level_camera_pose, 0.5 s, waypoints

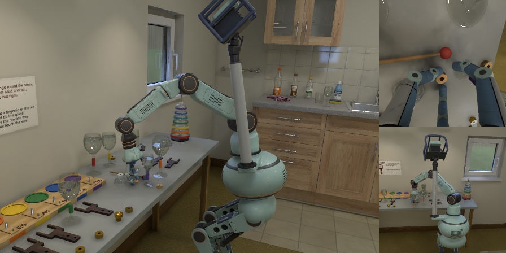R -209 593 1351, 25 97 -6, 54 -19 -82, 37, tips 0 -8 146, 25 14 147, -37 22 147. Base. Camera 611, 1 24 97, 100 -4 0
R448648588525597494554481418037t500500500i500500500m500500500 B500500500

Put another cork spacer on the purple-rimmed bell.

R448648588525597494554481418030m510494500
